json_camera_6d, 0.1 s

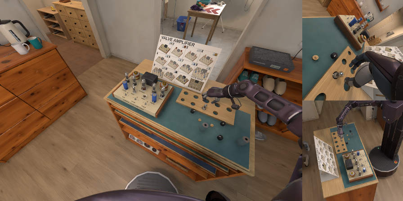R 332 2 653, 11 46 88, -86 -40 32, 30, tips 13 18 104, 20 61 106, 5 61 105, -9 34 56, -18 33 50. Base. Head 5 52. Camera 615, 0 -62 -79
{"arm": {"position": [0.332, 0.002, 0.653], "rotation": [-0.501, 0.790, -0.353, -0.859, -0.402, 0.319], "gripper": 0.030, "thumb": [0.013, 0.018, 0.104], "index": [0.020, 0.061, 0.106], "middle": [0.005, 0.061, 0.105], "ring": [-0.009, 0.034, 0.056], "little": [-0.018, 0.033, 0.050]}, "base": [0.000, 0.000, 0.000], "head": [0.080, 0.906]}

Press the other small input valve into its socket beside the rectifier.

{"arm": {"position": [0.332, 0.006, 0.659], "rotation": [-0.502, 0.791, -0.350, -0.858, -0.402, 0.321], "gripper": 0.030, "thumb": [0.013, 0.018, 0.104], "index": [0.020, 0.060, 0.105], "middle": [0.005, 0.061, 0.105], "ring": [-0.009, 0.034, 0.055], "little": [-0.018, 0.033, 0.050]}, "base": [0.000, 0.000, 0.000], "head": [0.080, 0.906]}
